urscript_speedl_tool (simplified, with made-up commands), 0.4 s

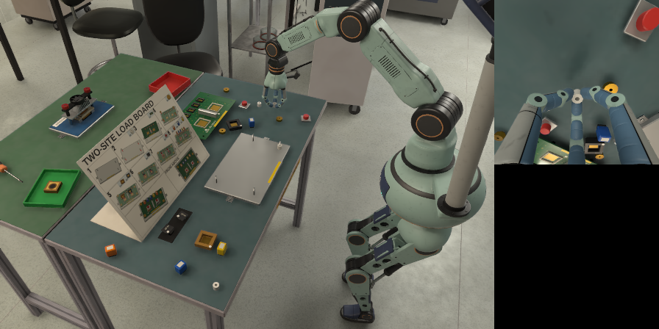R 118 942 1376, 0 100 0, -21 0 -98, 11, tips 0 -13 146, 13 7 146, -11 6 146. Base. Camera 987, 0 68 73, 100 -1 0

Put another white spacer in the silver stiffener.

speedl(in_tool([-0.036, 0.177, -0.080, 0.00, 0.00, 0.00]), a=5)
rq_move(255)
set_thumb([0.000, 0.000, 0.000])
set_index([0.000, 0.000, 0.000])
set_middle([0.000, 0.000, 0.000])
set_base([0.000, 0.000, 0.000])
